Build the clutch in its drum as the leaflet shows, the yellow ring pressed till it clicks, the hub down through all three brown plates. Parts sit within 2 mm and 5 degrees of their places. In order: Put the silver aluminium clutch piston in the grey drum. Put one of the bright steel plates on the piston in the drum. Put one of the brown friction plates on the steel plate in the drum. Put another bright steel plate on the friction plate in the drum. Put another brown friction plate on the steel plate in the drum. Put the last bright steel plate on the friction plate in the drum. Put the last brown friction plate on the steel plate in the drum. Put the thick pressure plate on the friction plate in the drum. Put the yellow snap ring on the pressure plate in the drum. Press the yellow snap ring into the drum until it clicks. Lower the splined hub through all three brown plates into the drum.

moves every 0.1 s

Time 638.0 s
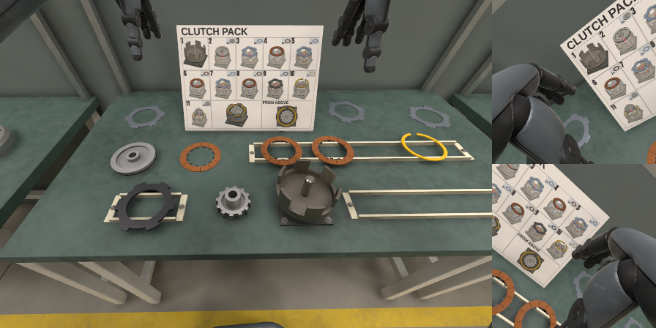C548 R550537352500600500493500600096t517487622i529606624m506607625r482607621e616532277 L450540366500600499508499400096t517513622i529394623m506393625r482393621e396538287

hold
R500498500 L500498500
R500494500e500494500 L500494500e500494500
R500488500e500487499 L500488500e500488500
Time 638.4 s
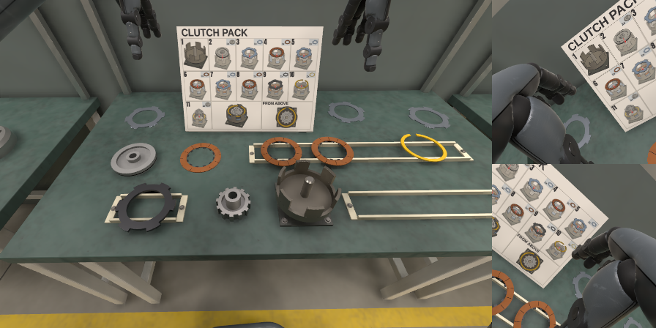C548 R551537352500600500493500600096t517487622i529606624m506607625r482607621e616532277 L450539366500600499508499400096t517513622i529394623m506393625r482393621e396539287

R500482499e500483500 L500482499e500483500
R500477499e499481502 L500477499e501480501
R500475500e499479502 L500475500e501477501
R500475500e499478501 L500476500e501477500
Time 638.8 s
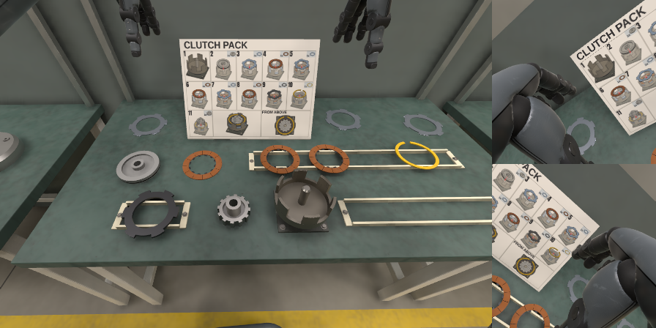C548 R550535352500600500493500600096t517487622i529606624m506607625r482607621e616533278 L450538367500600499508499400096t517513622i529394623m506393625r482393621e397539288

R500480500e500480500 L500480500e500480500
R500481500e500480500 L500481500e500481500
R500482500e501480499 L500481500e499481500
R500478500e500479500 L500479499e500479500
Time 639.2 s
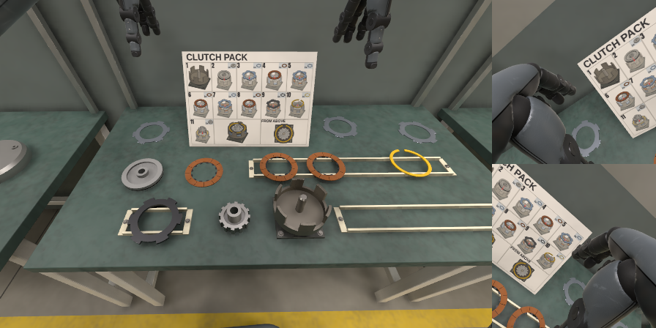C548 R551536352500600500493500600096t517487622i529606624m506607625r482607621e616533278 L450538367500600499508499400096t517513622i529394623m506393625r482393621e397539288

R500479499e500479500 L500479499e500479500
R500479499e500479500 L500479500e500479500
R500480500e500479500 L500479500e500479500
R500478500e500479500 L500478500e500478500
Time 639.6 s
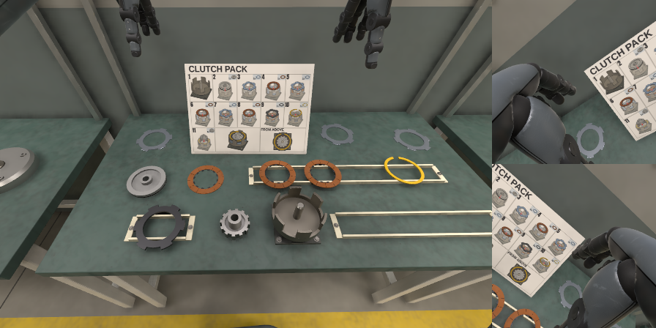C548 R551536352500600500493500600096t517487622i529606623m506607625r482607621e616533278 L450538366500600499508499400096t517513622i529394623m506393625r482393621e397539288

R500479500e500479500 L500479500e500479500
R500479500e500479500 L500479500e500479500
R500479500e500479500 L500479500e500479500
R500479500e500479500 L500480500e500480500
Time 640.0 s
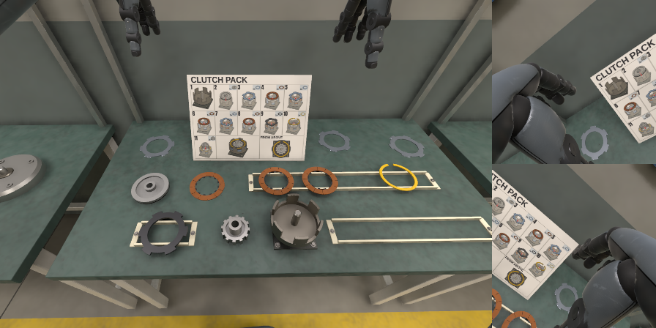C548 R551536352500600500493500600096t517487622i529606623m506607625r482607621e616533278 L450538367500600499508499400096t517513622i529394623m506393625r482393621e397539288

R500480500e500479499 L500481499e499480499
R500484500e501481498 L500484499e499482499
R500489499e502484498 L500488500e498485499
R500495499e502492498 L500494500
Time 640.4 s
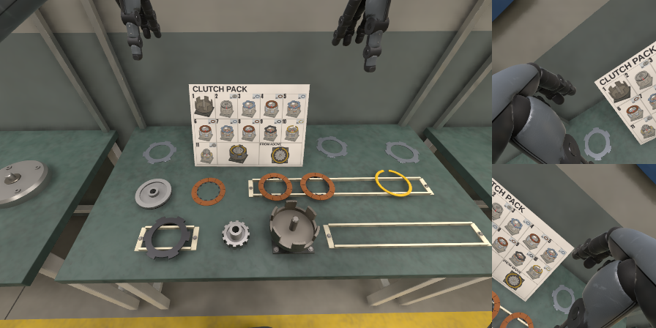C548 R551538352500600500494500600096t517487622i529606623m506607625r482607621e616533278 L450540366500600499508499400096t517513622i529394623m506393625r482393621e396539288

hold
hold
hold
hold
hold
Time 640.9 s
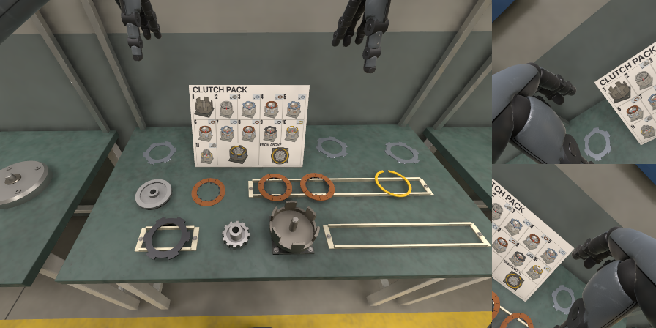C548 R551537352500600500493500600096t517487622i529606623m506607625r482607621e617532277 L450540366500600499508499400096t517513622i529394623m506393625r482393621e396539287

hold
Lr501516502
Lr504543493
Lr505562466
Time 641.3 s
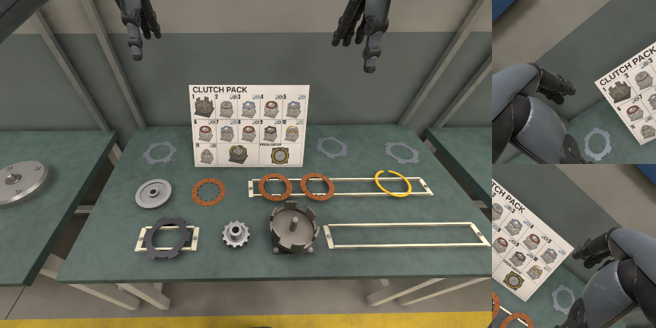C548 R550537352500600500493500600096t517487622i529606623m506607625r482607621e616532277 L450540366500600499508499400096t517513622i529394623m506393625r485423620e396539288

Lr503549448
Lr501525457
hold
Lr500501493
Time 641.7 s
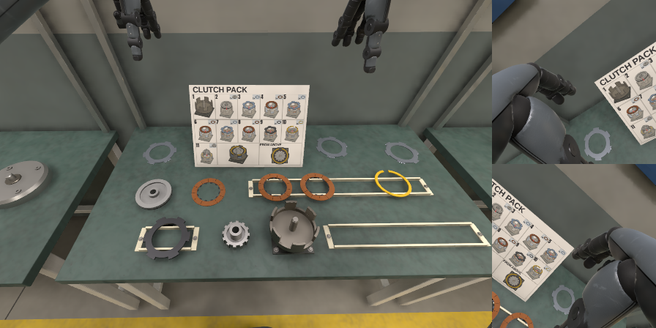C548 R550537352500600500493500600096t517487622i529606623m506607625r482607621e616532277 L450540366500600499508499400096t517513622i529394623m506393625r487461571e396539288

Lt500499501i500501501m500502500r500499495
L498507499500502500500t500493502i499507501m500507500
L496516498500504500500t500489502i499511501m500512500
L493526497500507500500t500490501i499514500m500512500
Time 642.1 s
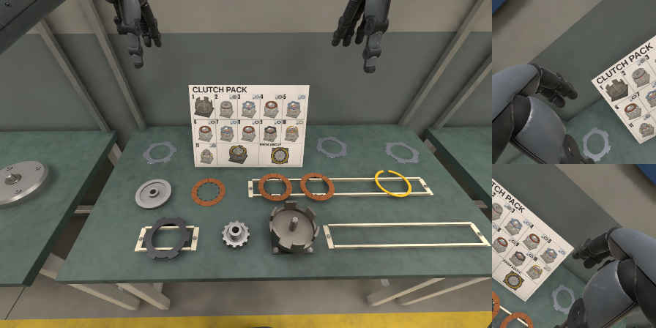C548 R550537352500600500493500600096t517487622i529606623m506607625r482607621e616532277 L449544366500600499504499400086t517505624i528403625m506402625r487459567e394540286

L490535497500510500500t500489500i499512500m500512500
L488543496500512500500t500490500i499512500m500512500
L487548495500513500500t500489500i499511500m500512500
L487551495500514500500t500488500i499505500m500510500e481517474
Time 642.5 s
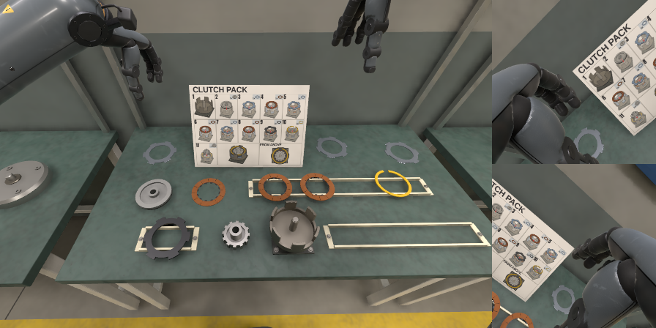C548 R550537352500600500493500600096t517487622i529606623m506607625r482607621e617532277 L444564364499600500485499401059t517493624i527418625m506416625r487459567e387549278

L487550495500514499500t500496500i500505500m500505500
L487550495500514499500t500497500m500503500
L488550495500513500500t500502500i500501500m500501500
L487551495500513500500t500493500i500503500m500504500r500500499
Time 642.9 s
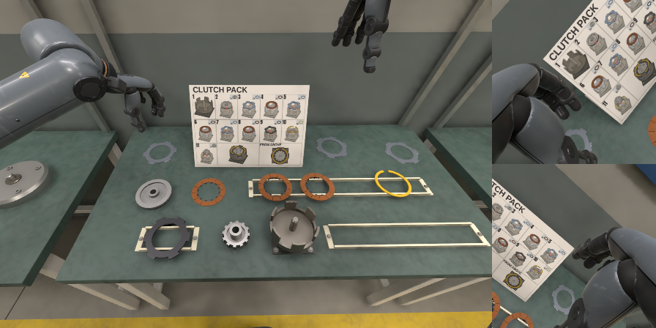C548 R550537352500600500493500600096t517487622i529606623m506607625r482607621e617532277 L439586362500600500465500406052t517489624i527421625m506420625r487459567e381556268

L487551495500514500500t499500500i500501500m500501500r500501500
L487551495500514500500t500497500i500502500m500502500
L487551495500514500500i500499500m500499500
L487550495500513500500m500499500
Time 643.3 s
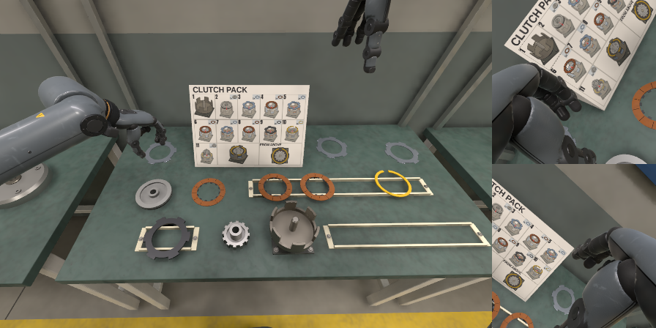C548 R551537352500600500493500600096t517487622i529606623m506607625r482607621e617532277 L433608360500600500446500416047t517486624i526422625m506422625r487460567e378562261

L487551495500514500500
L487551495500514500500r500499500
L487550495500513500500e502514497
L487547495500512500500e503513500
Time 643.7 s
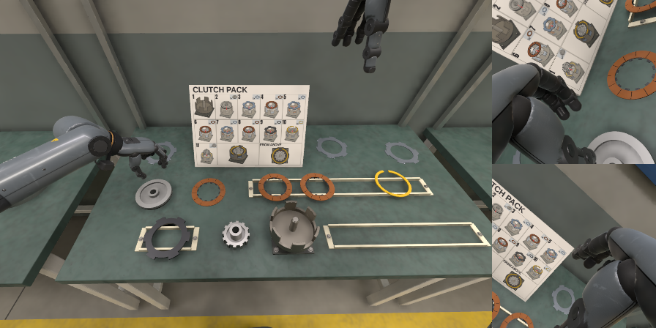C548 R550537352500600500493500600096t517487622i529606623m506607625r482607621e617532277 L427630358500600500430500429048t517486624i526421625m506421625r487460567e379569259

L487542495501510500500
L488531496501506500500
L487522495500503501500
L492512497
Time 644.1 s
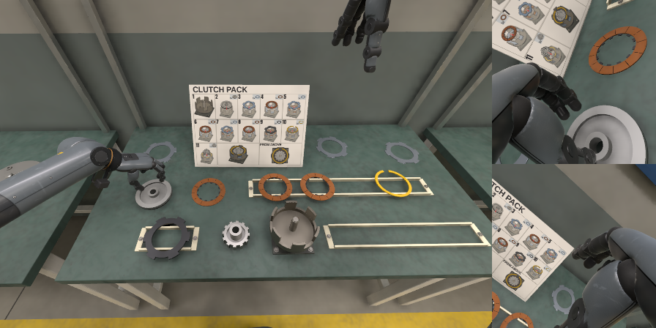C548 R551537352500600500493500600096t517487622i529606623m506607625r482607621e617532277 L422642356500600500424500435048t517486624i526421625m506421625r487459567e380573258

hold
L499500500500500500500
hold
hold
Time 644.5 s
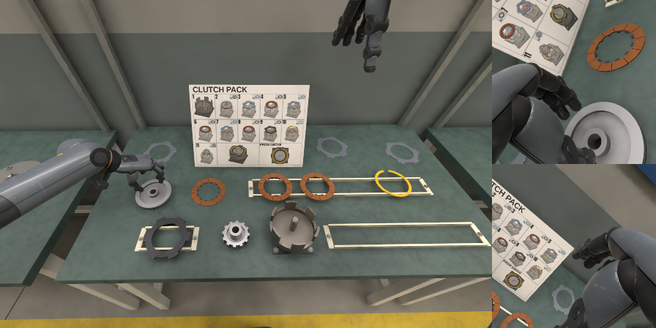C548 R550537352500600500493500600096t517487622i529606623m506607625r482607621e616532277 L422642356500600500424500435048t517486624i526421625m506421625r487459567e380574258

L499509499
L497518498
L497523498
L497522499
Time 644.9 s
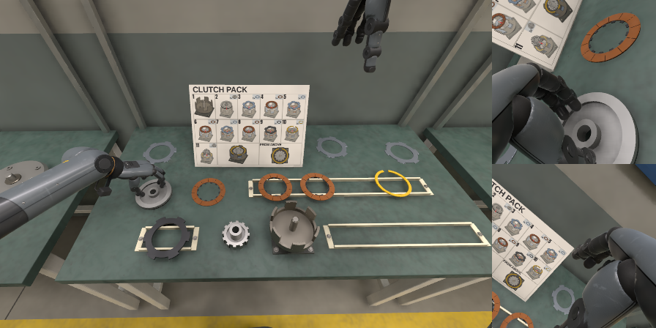C548 R550537352500600500493500600096t517487622i529606623m506607625r482607621e616532277 L421650355500600500424500435048t517486624i526421625m506421625r487459567e381577258

L498518500
L499512500
hold
L500507499
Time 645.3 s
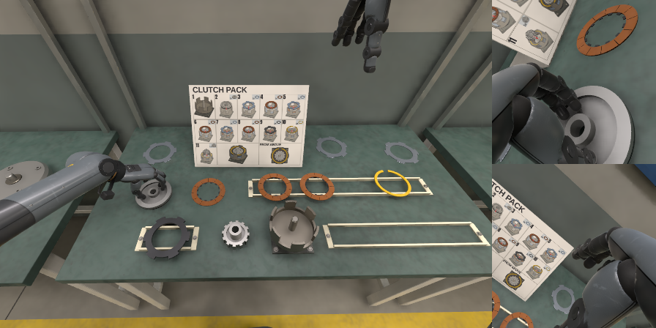C548 R550537352500600500493500600096t517487622i529606623m506607625r482607621e616532278 L420653356499600500424500435049t517487624i526421625m506421625r487459567e382579259

Lt500499500
Lt500498500
L499506499
L499504499
R499500502 L499501499t500496500i500502500m500503500
Lt500495500i500505500m500505500
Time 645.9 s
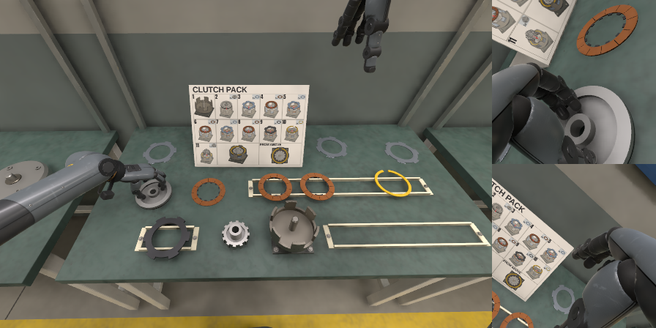C548 R550537352500600500493500600096t517487622i529606623m506607625r482607621e616532278 L420653355499600500424500435048t517486624i526421625m506422625r487459567e382579259

L500501500500500499500t500495500m500505500
Lt500495500i500505500m500505500
Lt500495500i500505500m500505500
Lt500495500i500505500m500505500
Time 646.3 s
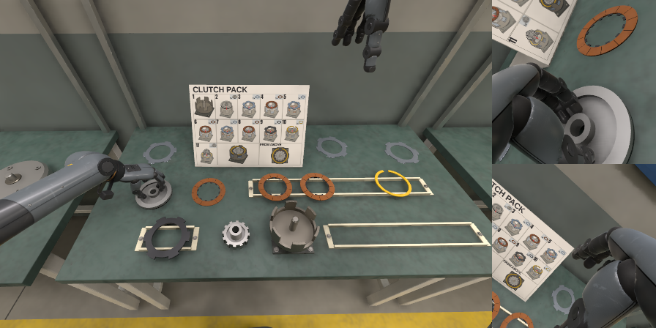C548 R550537352500600500493500600096t517487622i529606623m506607625r482607621e616532278 L420653355500600500424500435039t517483624i526427625m506428625r487459567e382579259

Lt500495500i500505500m500505500
Lt500494500i500499500m500505500
Lt500494500m500505500
Lt500493500m500500499
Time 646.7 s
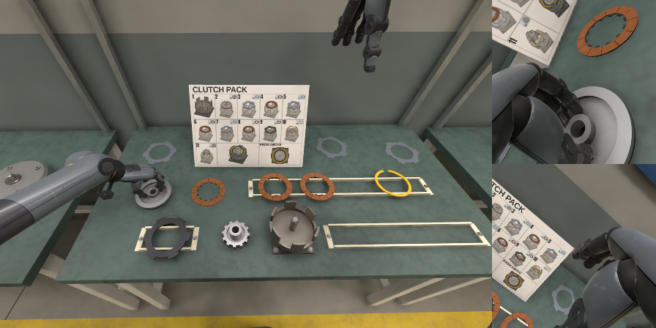C548 R550537352500600500493500600096t517487622i529606623m506607625r482607621e616532278 L420653355500600500424500435032t516480624i526428625m506433625r487459567e382579259

Lt500493500
Lt501493500m500499500
Lt500495499
Lt501485496i499507499m500507498r500500499
Lt503472491i499514497m500514495r500500497
Lt505463484i498519494m500519491
